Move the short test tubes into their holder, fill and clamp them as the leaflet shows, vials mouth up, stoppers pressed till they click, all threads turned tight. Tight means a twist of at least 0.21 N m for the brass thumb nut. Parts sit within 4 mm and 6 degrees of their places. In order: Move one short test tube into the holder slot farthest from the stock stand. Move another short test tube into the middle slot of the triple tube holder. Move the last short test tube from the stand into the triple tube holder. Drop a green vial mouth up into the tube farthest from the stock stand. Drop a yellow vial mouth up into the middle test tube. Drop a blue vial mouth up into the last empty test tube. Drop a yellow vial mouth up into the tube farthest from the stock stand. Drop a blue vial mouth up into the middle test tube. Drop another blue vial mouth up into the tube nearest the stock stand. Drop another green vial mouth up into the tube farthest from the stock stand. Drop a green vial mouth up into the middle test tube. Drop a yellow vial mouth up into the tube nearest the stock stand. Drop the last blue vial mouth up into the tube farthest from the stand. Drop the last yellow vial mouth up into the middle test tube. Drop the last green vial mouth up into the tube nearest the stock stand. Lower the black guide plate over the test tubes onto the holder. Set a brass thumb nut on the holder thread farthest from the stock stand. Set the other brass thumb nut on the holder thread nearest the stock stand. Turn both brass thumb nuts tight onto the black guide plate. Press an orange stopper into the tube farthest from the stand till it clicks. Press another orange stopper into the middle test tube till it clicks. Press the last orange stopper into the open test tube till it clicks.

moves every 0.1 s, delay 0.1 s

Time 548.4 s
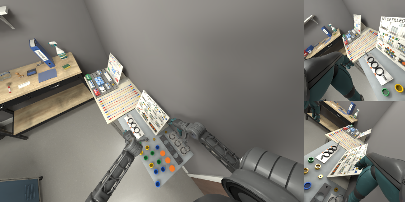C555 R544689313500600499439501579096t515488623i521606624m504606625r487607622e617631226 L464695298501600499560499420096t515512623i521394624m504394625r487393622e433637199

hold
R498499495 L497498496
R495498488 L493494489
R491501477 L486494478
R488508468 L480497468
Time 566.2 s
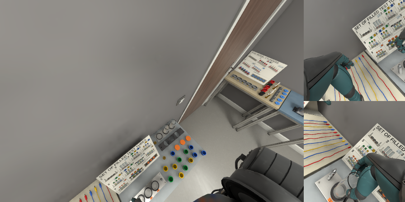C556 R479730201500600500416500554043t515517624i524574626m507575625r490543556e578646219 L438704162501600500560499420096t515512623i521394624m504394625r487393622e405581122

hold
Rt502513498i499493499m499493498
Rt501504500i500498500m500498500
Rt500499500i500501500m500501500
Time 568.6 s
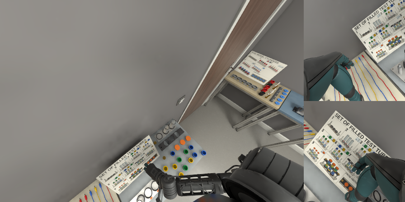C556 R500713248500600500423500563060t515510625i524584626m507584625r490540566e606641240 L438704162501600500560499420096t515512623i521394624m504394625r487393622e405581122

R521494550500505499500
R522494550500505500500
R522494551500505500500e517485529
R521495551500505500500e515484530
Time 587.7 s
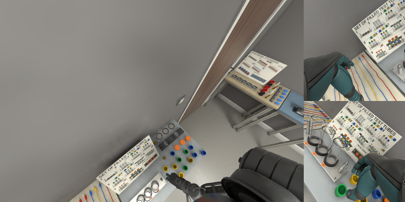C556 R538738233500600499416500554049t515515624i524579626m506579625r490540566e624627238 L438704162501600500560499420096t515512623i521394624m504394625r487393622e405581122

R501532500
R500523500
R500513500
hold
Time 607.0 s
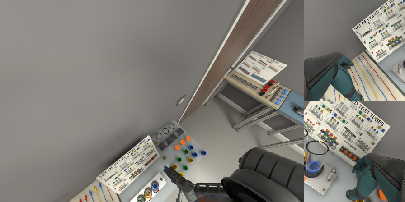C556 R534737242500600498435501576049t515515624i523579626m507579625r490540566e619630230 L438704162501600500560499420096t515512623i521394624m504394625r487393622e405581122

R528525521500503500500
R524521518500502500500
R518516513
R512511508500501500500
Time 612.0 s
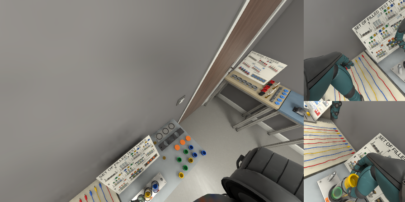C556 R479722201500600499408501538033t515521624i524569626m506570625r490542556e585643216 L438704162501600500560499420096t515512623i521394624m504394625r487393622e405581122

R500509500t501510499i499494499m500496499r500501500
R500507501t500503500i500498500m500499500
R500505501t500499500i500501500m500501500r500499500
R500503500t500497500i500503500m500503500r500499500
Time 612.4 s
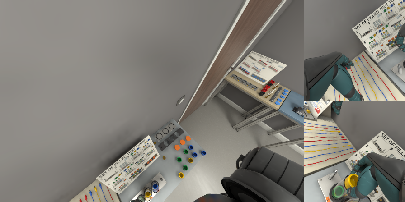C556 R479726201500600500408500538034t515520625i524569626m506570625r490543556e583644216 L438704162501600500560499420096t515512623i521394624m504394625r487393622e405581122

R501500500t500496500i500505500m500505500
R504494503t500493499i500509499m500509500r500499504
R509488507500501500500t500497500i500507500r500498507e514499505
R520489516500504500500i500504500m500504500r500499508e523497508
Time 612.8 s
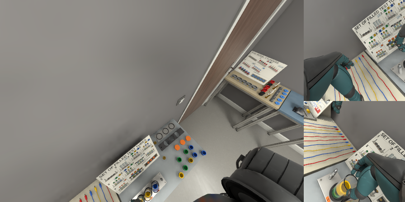C556 R480726201500600500408500538044t515516624i524575626m506575625r490542556e584644216 L438704162501600500560499420096t515512623i521394624m504394625r487393622e405581122

R530493524500506500500
R538498530500508500500r500500503
R540500532500510500500m500499500r500500502
R541500533500512500500
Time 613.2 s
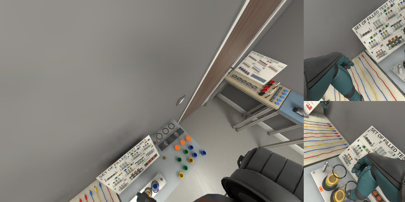C556 R491723211500600500411500546050t515515625i524579626m506579625r490540564e596641220 L438704162501600500560499420096t515512623i521394624m504394625r487393622e405581122

R541500533500512500500
R541501533501513499500e530486509
R541503534501514499500
R541506533500515500500
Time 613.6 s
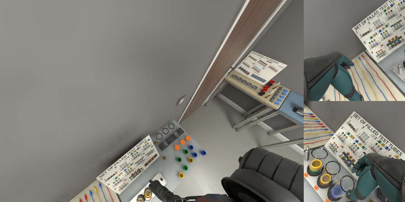C556 R509723225501600500421501561049t515515625i524579626m506579625r490540566e610635224 L438704162501600500560499420096t515512623i521394624m504394625r487393622e405581122

R541510532500515500500
R540513532501515500500
R539514532501515500500e514490507
R540515532500515500500
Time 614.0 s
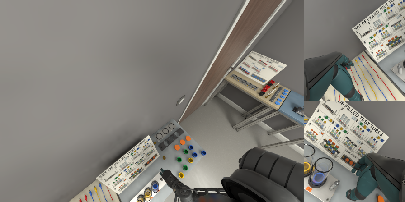C556 R526726239500600500436501577049t515515625i524579626m506579625r490540566e619629226 L438704162501600500560499420096t515512623i521394624m504394625r487393622e405581122

R539515533500515500500
R539515531500515500500
R540515531500515499500
R540515532500515499500
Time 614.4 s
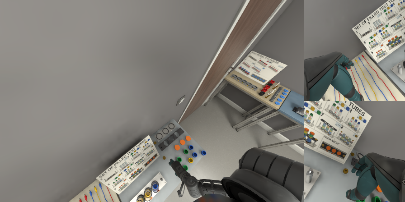C556 R543733253500600499455501589049t515515625i524579626m506579625r490540566e624625228 L438704162501600500560499420096t515512623i521394624m504394625r487393622e405581122

R539515532500515500500e505496507
R539514532501514500500e505497509
R540514533501513500500
R540515532500513500500
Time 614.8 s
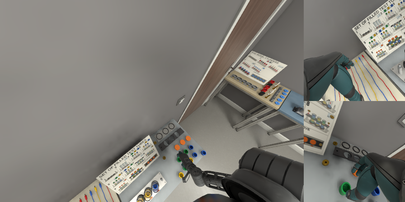C556 R560739267500600499475501597049t515515625i524579626m506579625r490540566e626624231 L438704162501600500560499420096t515512623i521394624m504394625r487393622e405581122

R539515532500512499500
R539514532500511499500
R539514531500510500500e501502512
R536513528500509500500e500502513
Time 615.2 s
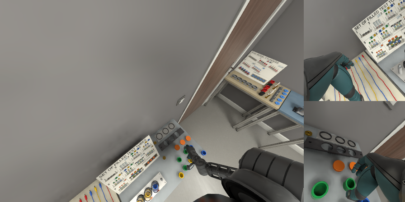C556 R577746280500600499493501600049t515515625i524579626m506579625r490540566e627624234 L438704162501600500560499420096t515512623i521394624m504394625r487393622e405581122

R530511525500507500500e499503511
R521508518500504500500e499503508
R515505512500502499500
R507502506
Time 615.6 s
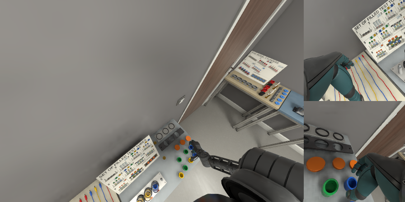C556 R590751291500600499503501600049t515515625i524579626m506579625r490540566e627625239 L438704162501600500560499420096t515512623i521394624m504394625r487393622e405581122

R502501502
hold
hold
R500505500
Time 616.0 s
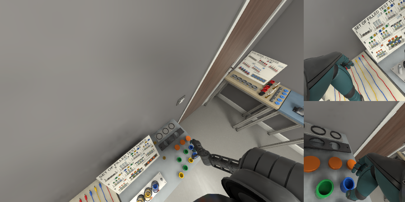C556 R592751293501600499504501600049t515515625i524579626m506579625r490540566e627625239 L438704162501600500560499420096t515512623i521394624m504394625r487393622e405581122

R500511499
R499516499
R499516500t500505500i500495500m501495500
R499512500
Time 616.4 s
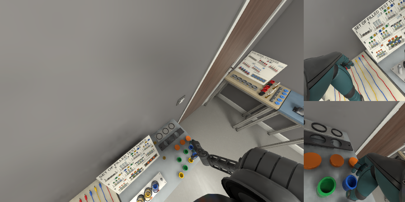C556 R592756292501600499504501600049t515515625i524579626m506578625r490540566e624628239 L438704162501600500560499420096t515512623i521394624m504394625r487393622e405581122

R500507500t500505500i500494500m500495500
Rt500505500i500494500m500495500
Rt500505500i500494500m500495500
R500500500t500501500i500494500m500495500
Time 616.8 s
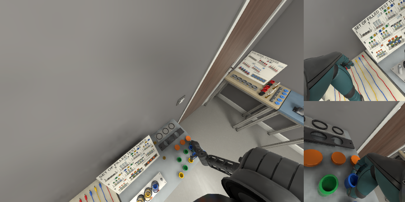C556 R592759292501600499504501600036t515520625i524571626m506572625r490540566e621631239 L438704162501600500560499420096t515512623i521394624m504394625r487393622e405581122

Rt500504499i499498499m500499499
Rt501510498i499496499m500498499r500500498
R500499500t502516497i499495499m500496499r500500497
R500491500i499494498m500495498
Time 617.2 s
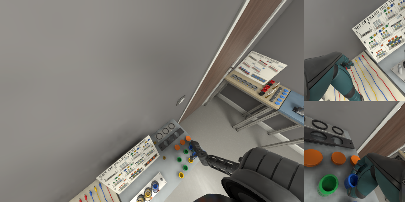C556 R592759292501600499504501600034t515521624i524570626m507571625r490540565e621631239 L438704162501600500560499420096t515512623i521394624m504394625r487393622e405581122

R498481499t501514497i499491498m499493498r500500497
R492473493500499500500r500500497e518481498
R482470485500497500500e518480496
R472473477500495500500r500500497e512486492
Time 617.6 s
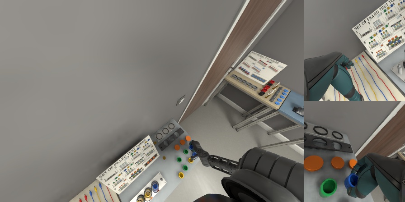C556 R589750290501600499503501600033t515522624i524570626m506570625r490541561e626626238 L438704162501600500560499420096t515512623i521394624m504394625r487393622e405581122

R464479471500494500500e505493489
R460483468500492501500e500497488
R460485468500491501500r500501498e498499488
R461486468500490500500e497501489
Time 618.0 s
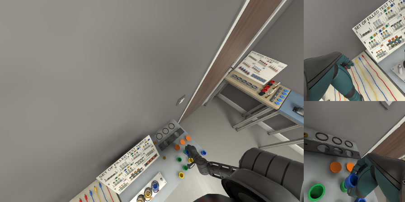C556 R574741278500600499493501600033t515522624i524570626m506570625r490541558e629622234 L438704162501600500560499420096t515512623i521394624m504394625r487393622e405581122

R460486468500490500500e496502490
R460485468500489500500r500501499e495502491
R460485468500488500500e494503491
R460485468500488501500e493505492
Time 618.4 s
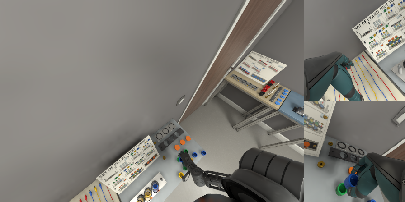C556 R557735264501600499477501597033t515522624i524570626m506570625r490542556e627622229 L438704162501600500560499420096t515512623i521394624m504394625r487393622e405581122

R460485468500488501500e493506492
R461485468500488500500e491507492
R460485468500487500500
R460485468500487500500
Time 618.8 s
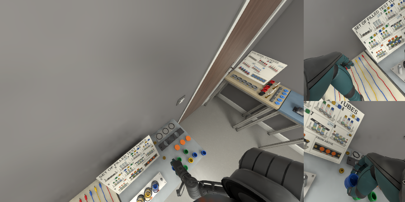C556 R540728250501600500460501592033t515522624i524570626m506570625r490542556e624625226 L438704162501600500560499420096t515512623i521394624m504394625r487393622e405581122

R460486468500488500500
R461486468499488501500
R461487468499488501500
R460490468500489500500e479513491
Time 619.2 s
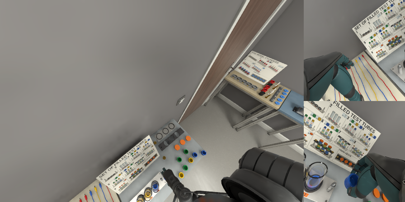C556 R523722236500600500444500583033t515522624i524570626m506570625r490542556e618628221 L438704162501600500560499420096t515512623i521394624m504394625r487393622e405581122

R459494467500490500500e475514491
R458499467500490500500
R460502467499491500500
R463503470499493500500
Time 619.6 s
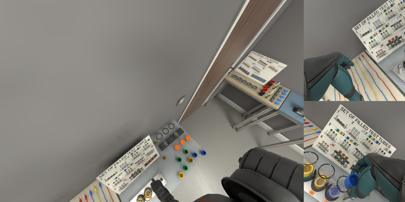C556 R506720222501600500432500573033t515522624i524570626m506570625r490542556e607634216 L438704162501600500560499420096t515512623i521394624m504394625r487393622e405581122

R469503475500494501500
R477502482500496501500
R485501488499497500500
R493501494
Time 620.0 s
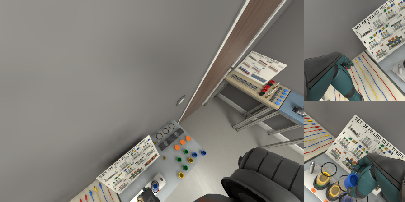C556 R494721213500600500427500568033t515522624i524570626m506570625r490542556e596638212 L438704162501600500560499420096t515512623i521394624m504394625r487393622e405581122

R498500498
hold
R500500500
R500501500
R500505500
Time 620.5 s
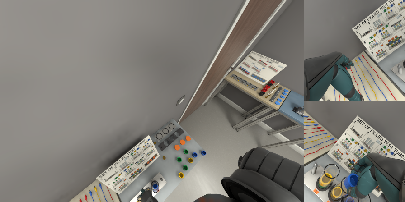C556 R493721212500600499426501567033t515522624i524570626m506570625r490542556e594638211 L438704162501600500560499420096t515512623i521394624m504394625r487393622e405581122

R501510500
R500511501
R500508501t500510498i499494499m500495499r500501500
R500506500t500503500i500498500m500498500r500501500
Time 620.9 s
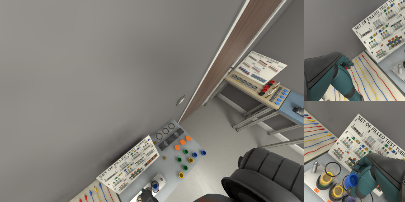C556 R493725212500600499426501567033t515522624i524570626m506570625r490542556e593639212 L438704162501600500560499420096t515512623i521394624m504394625r487393622e405581122

R500504499t500499500i500501500m500501500r500499500
R500502500t500497500i500503500m500503500r500499500
Rt500496500i500505500m500505500
R503493502t501493500i500508500m500507500r500499504
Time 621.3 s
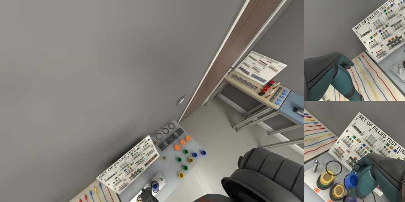C556 R493726212500600499426501567037t514520625i524572626m506572625r490542556e592639212 L438704162501600500560499420096t515512623i521394624m504394625r487393622e405581122

R508485505501501500500t501496500r500499505
R521486512i500503500r500500506
R533492520500502500500r500499506
R541497526500503500500e536489518
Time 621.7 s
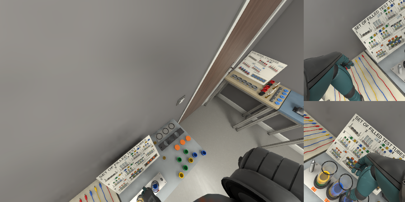C556 R497722214500600500427500568049t515515625i524579626m506579625r490541561e598637213 L438704162501600500560499420096t515512623i521394624m504394625r487393622e405581122

R544500527500504500500e537488520
R546503528500504500500r500500501e535486520
R546507528500505500500e532484519
R545510528500505500500
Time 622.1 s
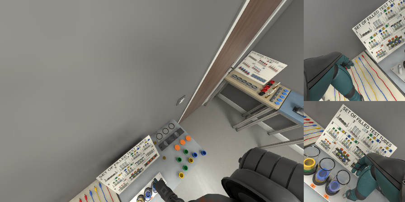C556 R515722225500600499430501572049t515514624i524579626m506579625r490540565e613632221 L438704162501600500560499420096t515512623i521394624m504394625r487393622e405581122

R544514527500505500500
R543516527500505500500
R543517527501505499500
R544516527501505499500e516488517
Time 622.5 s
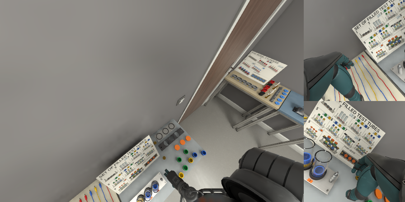C556 R534727237500600499436501577049t515514624i524579626m506579625r490540566e624626228 L438704162501600500560499420096t515512623i521394624m504394625r487393622e405581122

R544516526500505500500e515488518
R544516527500505500500e513489516
R544517527500505500500e510490514
R544517527500505500500e509491513
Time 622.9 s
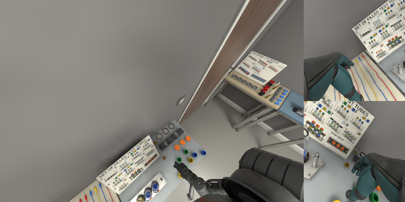C556 R553734249500600499442501581049t515514625i524579626m506579625r490540566e630620235 L438704162501600500560499420096t515512623i521394624m504394625r487393622e405581122

R543517527500505500500e507492512
R543516526500505500500e505494512
R543516526500504500500e504495512
R544517527500504499500e503498512 L500500500
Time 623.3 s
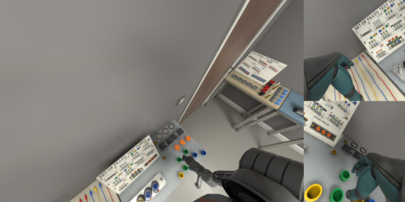C556 R572741260500600499448501585049t515514625i524579626m506579625r490540566e633617241 L438704162501600500560499420096t515512623i521394624m504394625r487393622e405581122

R543516527500504499500e501500513
R539514524500503500500e500500513
R533512520500502500500e499502512
R524510515500502500500
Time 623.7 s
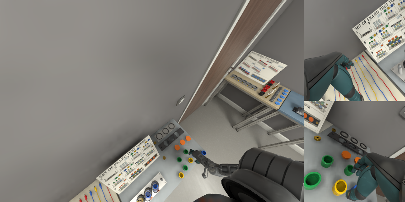C556 R590748272500600499452501588049t515514625i524579626m506579625r490540566e634616246 L438704162501600500560499420096t515512623i521394624m504394625r487393622e405581122

R516506511
R508503505
R503501501
hold
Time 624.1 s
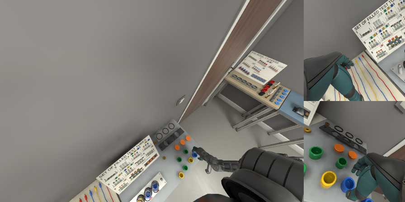C556 R598751277500600499454501589049t515514625i524579626m506579625r490540566e634617250 L438704162501600500560499420096t515512623i521394624m504394625r487393622e405581122

hold
R500505500
R500511500
R499516500
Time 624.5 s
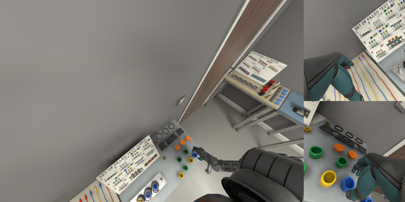C556 R598752277500600499454501589049t515514625i524579626m506579625r490540566e633617250 L438704162501600500560499420096t515512623i521394624m504394625r487393622e405581122

R499517500t500505500i500494500m501495500
R500512500
R500507500t500505500i500493500m500495500
R501503500t500505500i500493500m500495500
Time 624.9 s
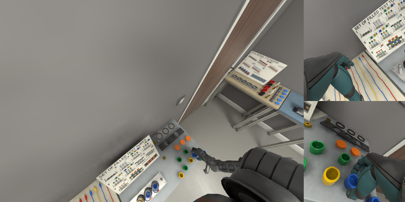C556 R597758276500600499454501589042t515518625i524574626m507575625r490540566e629623250 L438704162501600500560499420096t515512623i521394624m504394625r487393622e405581122

Rt500504500i500493500m500495500
Rt500499500i500498500m500495500
Rt500503499i499497499m500499499
Rt500509499i499495499m500498499r500500499
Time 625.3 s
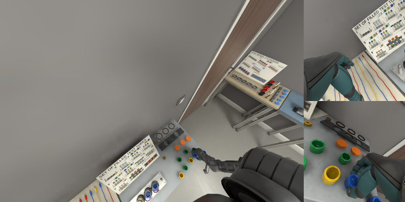C556 R598759276500600499454501589036t515519625i524569626m507570626r490540566e628623250 L438704162501600500560499420096t515512623i521394624m504394625r487393622e405581122

R500499500t501515497i499493498m500497498r500500497
R499491500t501515497m500495498
R497481499t502515497i499491498m500494498r500500497
R491472494r500500497
